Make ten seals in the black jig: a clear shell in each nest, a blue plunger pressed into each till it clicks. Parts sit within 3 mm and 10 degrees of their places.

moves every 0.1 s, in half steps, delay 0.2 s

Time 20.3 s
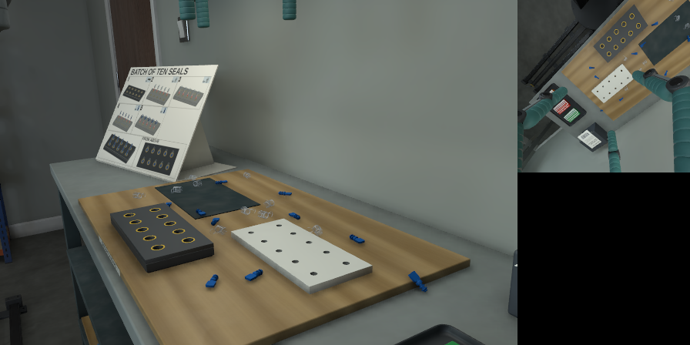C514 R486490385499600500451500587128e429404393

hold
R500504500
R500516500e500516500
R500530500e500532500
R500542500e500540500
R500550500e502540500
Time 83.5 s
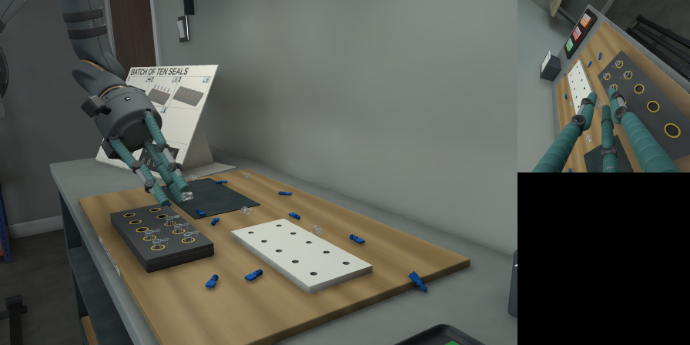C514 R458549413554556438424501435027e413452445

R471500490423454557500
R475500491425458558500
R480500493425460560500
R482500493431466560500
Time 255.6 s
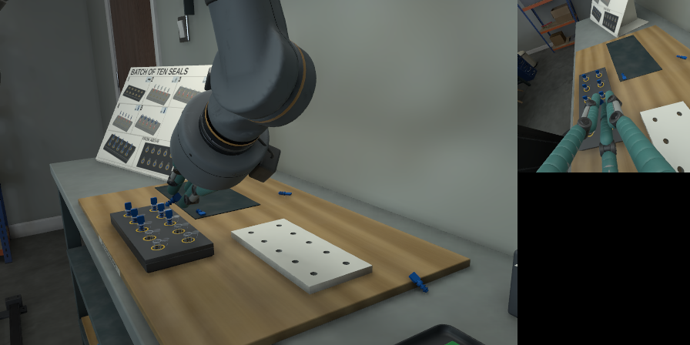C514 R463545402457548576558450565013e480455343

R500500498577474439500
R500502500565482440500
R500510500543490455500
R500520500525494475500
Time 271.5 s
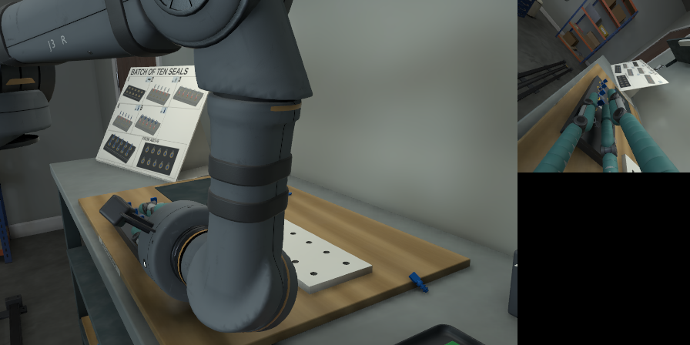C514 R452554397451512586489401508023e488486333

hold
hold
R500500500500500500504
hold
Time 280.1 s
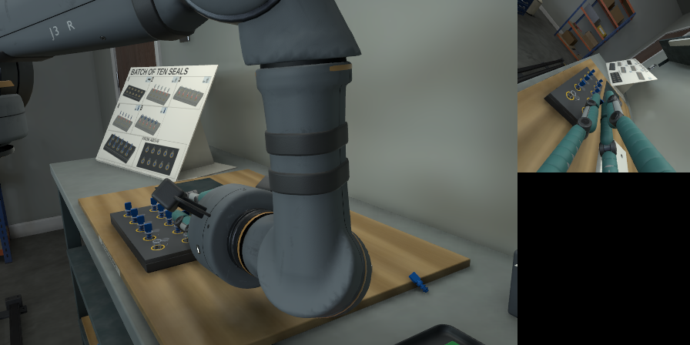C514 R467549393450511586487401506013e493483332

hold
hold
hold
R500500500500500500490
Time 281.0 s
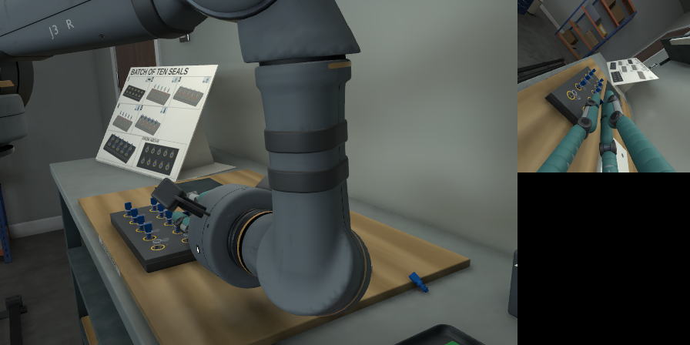C514 R467549393450512586487401507013e493482332

R500504500
R500508500
R500510500500500500490
R500510500
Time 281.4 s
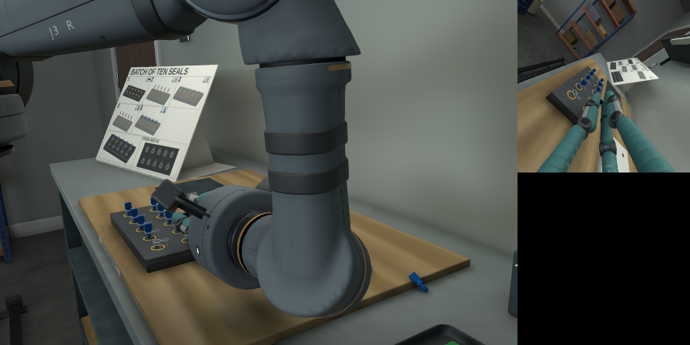C514 R467550393450512586487401507013e493483332

R500512500
R500512500
R500512498
R500510498
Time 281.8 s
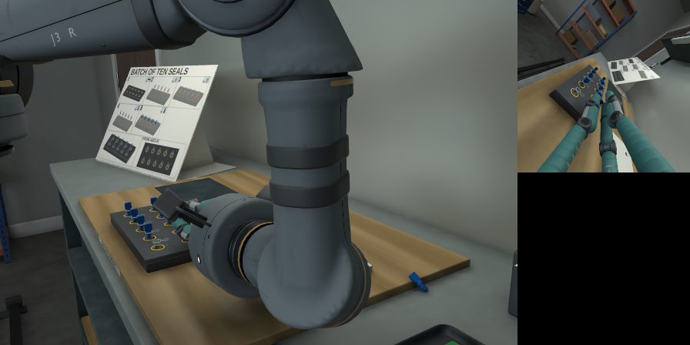C514 R467553393450512586487401506013e494486332

R500510500
R500512500
R500516500500500500500
R500518500
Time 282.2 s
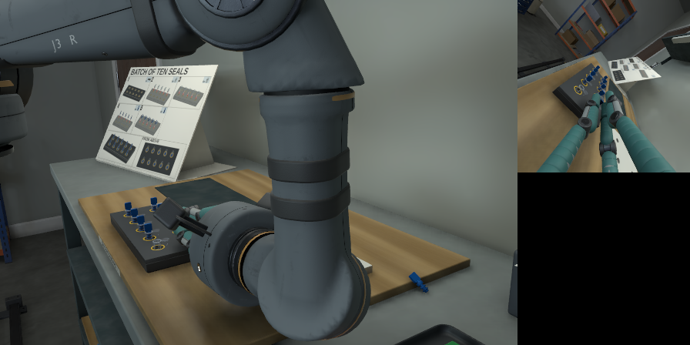C514 R467554393451511586488401506013e494488331

R500520500
hold
R500516502494498494510
R500506502
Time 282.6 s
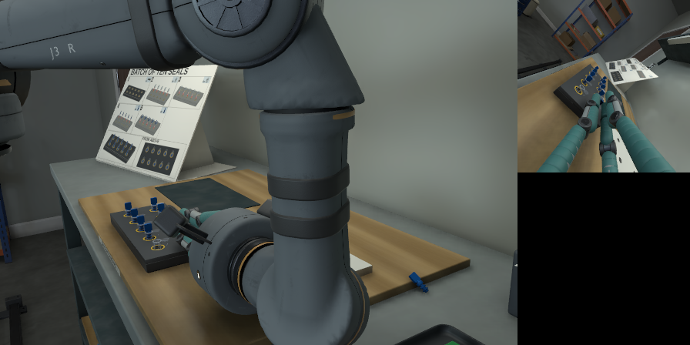C514 R467555393451508587490401504013e494491331

R498498502
hold
R498498500
R500500500498500500490
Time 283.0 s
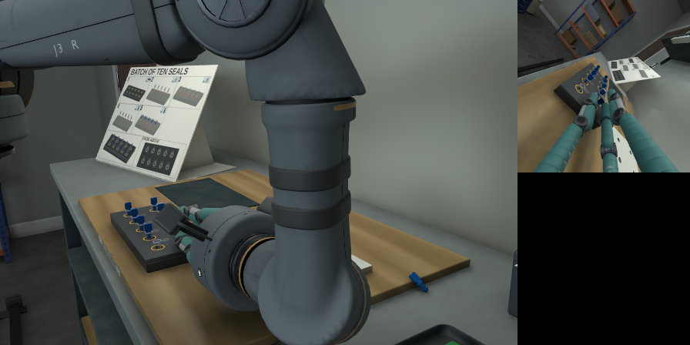C514 R467555393451511586488401506022e494488331

hold
hold
hold
hold
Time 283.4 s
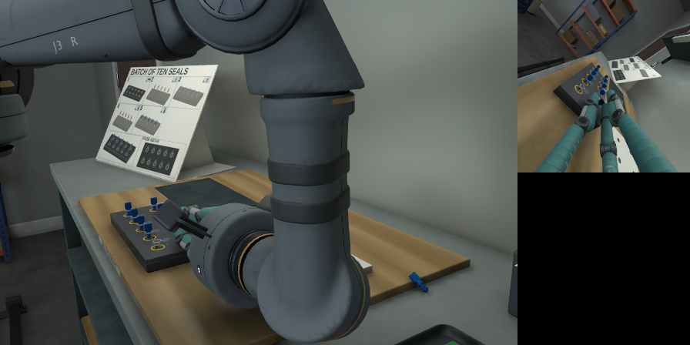C514 R467555393451512586488401507014e494488331

R500500500500500500504
hold
hold
hold
R500492500
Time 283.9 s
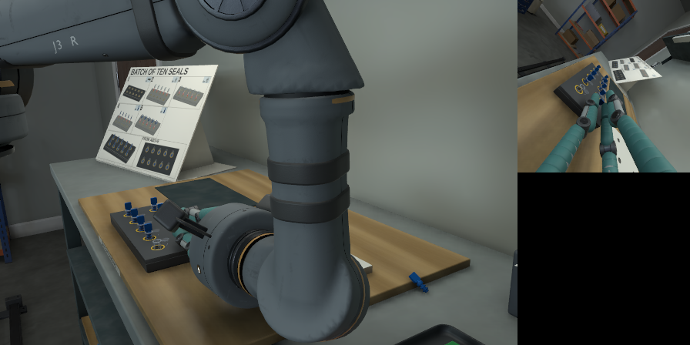C514 R467555393451512586488401507018e494488331

R500478500
R500468500
R502466500
R514468495496500494526
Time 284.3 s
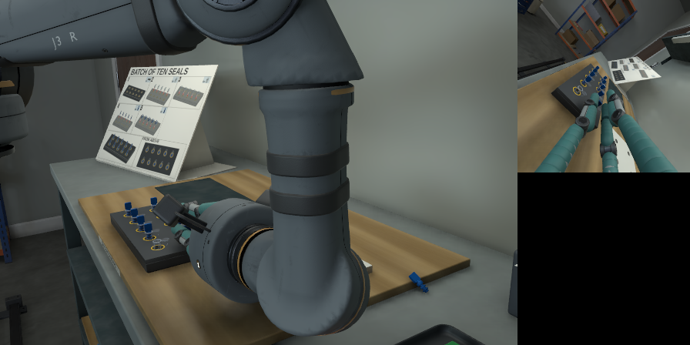C514 R467552393451512586487401507018e493483332

R531474488487498489500
R551484481479498481500
R573494476468498474500
R584502471462498472500
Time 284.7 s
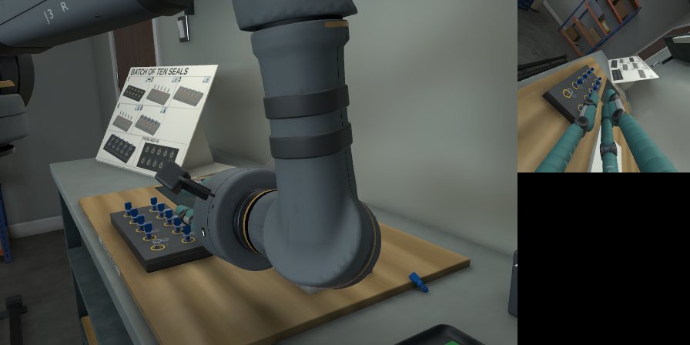C514 R472545391451522585481403514026e490471333

R588504471460496470500
R589504473460496470500
R589504473460496470500
R586506471458496470500
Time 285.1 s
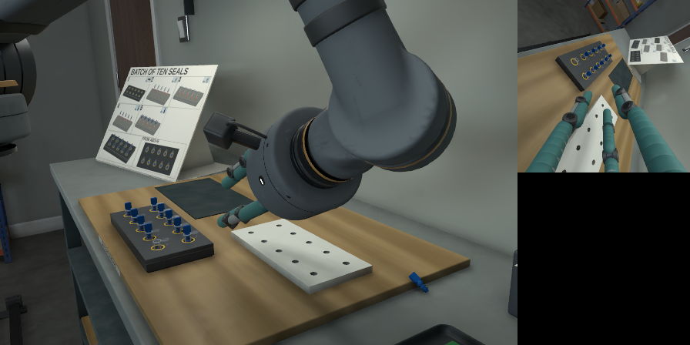C514 R490546385458554572460417539044e484459340

R588508471456494471500
R589508473456494473500
R589508473458494472500
R589508473456494471500
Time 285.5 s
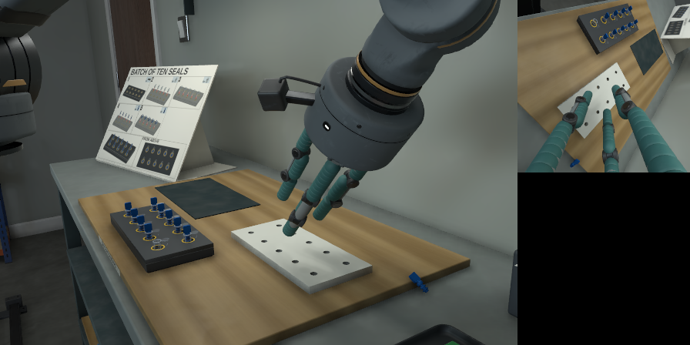C514 R510547379470582549442443559044e482455349

R587510473456494473500
R579514477460492474500
R565522480467492480500
R545528485477494485500
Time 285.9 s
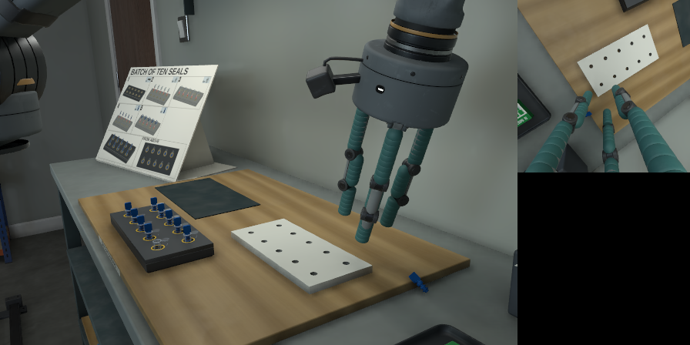C514 R529548373487597520431477569044e484456359

R524536493488496493500
R508536498494498496500
R502532500
R500520500
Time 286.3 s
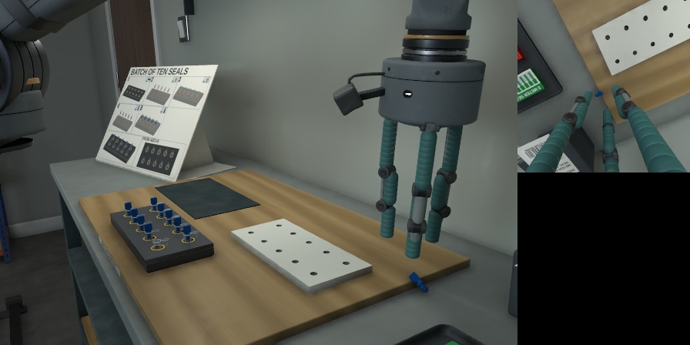C514 R537555370494600505427492568044e486460363

hold
hold
hold
R498504500500500500475
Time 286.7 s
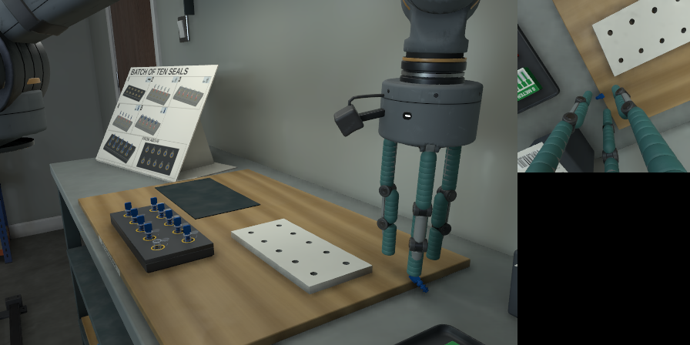C514 R537558370495600505427493568044e487461364

R498508502
R498510504500500502500
R498510504
R498510502
